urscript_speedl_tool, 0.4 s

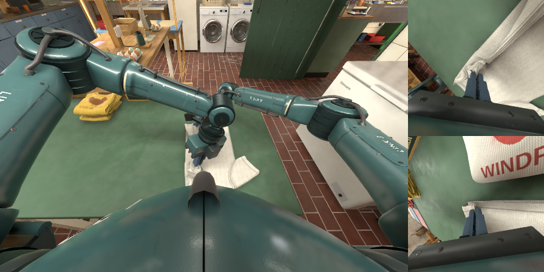R -34 439 445, -59 81 4, 81 59 1, 2. L -21 405 228, -29 95 -11, 79 30 53, 4. Base. Head 0 50. Camera 472, 0 77 64, 100 0 0

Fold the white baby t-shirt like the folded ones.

speedl(in_tool([0.000, 0.000, 0.000, 0.00, 0.00, 0.00]), a=5) # right
rq_move(243) # right
speedl(in_tool([0.009, -0.074, 0.006, -0.21, -0.03, 0.25]), a=5) # left
rq_move(255) # left
set_base([0.000, 0.000, 0.000])
set_head([0.00, 0.00])
